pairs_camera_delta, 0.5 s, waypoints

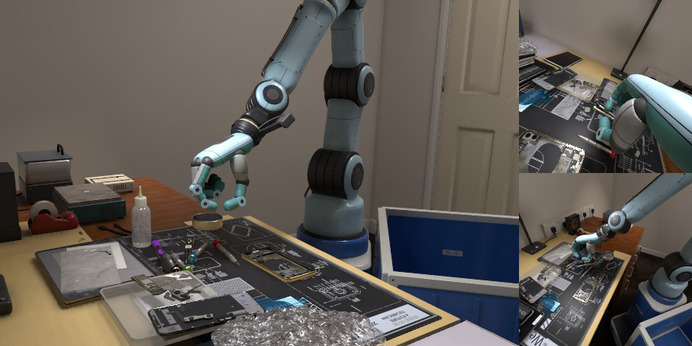R -75 74 917, 0 100 -9, -82 -5 -57, 6, tips 21 39 128, 21 73 130, 8 52 88, -12 48 78, -26 47 71. Camera 361, 2 -98 -21

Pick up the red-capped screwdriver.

position x=-12 y=+23 z=+48 rotation rx=+8.8 ry=+5.0 rz=+1.0 grip=+1 thumb thumb_x=+0 thumb_y=+0 thumb_z=+0 index index_x=+0 index_y=+0 index_z=-1 middle middle_x=+0 middle_y=+0 middle_z=+0 ring ring_x=+0 ring_y=+0 ring_z=+0 little little_x=+0 little_y=+0 little_z=+0
